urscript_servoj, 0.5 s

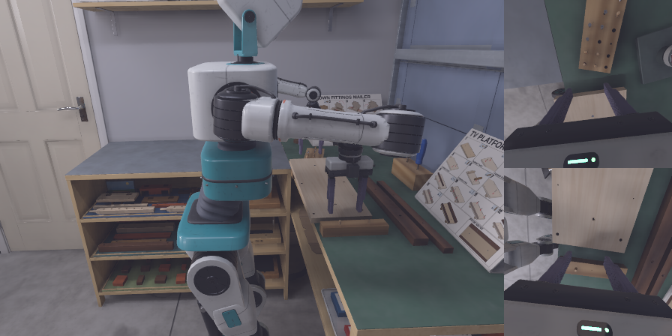R joints 85 13 -102 103 -98 78 -1, 371 0 62, 0 0 -100, 100 3 0, 80. L joints 94 90 -106 104 87 -78 -74, 358 496 87, 0 0 -100, 100 2 0, 78. Torso joints 388. Base. Camera 71 -866 542, 1 93 -36, 100 -2 -2
servoj([1.4893, 0.2321, -1.7804, 1.7988, -1.7066, 1.3674, -0.0110]) # right
rq_move(96) # right
servoj([1.6400, 1.5686, -1.8556, 1.8175, 1.5195, -1.3653, -1.2924]) # left
rq_move(101) # left
set_torso([0.388])
set_base([0.000, 0.000, 0.0000])

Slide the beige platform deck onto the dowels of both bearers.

servoj([1.4769, 0.2313, -1.7893, 1.7937, -1.7215, 1.3559, -0.0089]) # right
servoj([1.6275, 1.5665, -1.8625, 1.8174, 1.5113, -1.3459, -1.2876]) # left
rq_move(95) # left
set_base([0.000, 0.000, -0.0004])
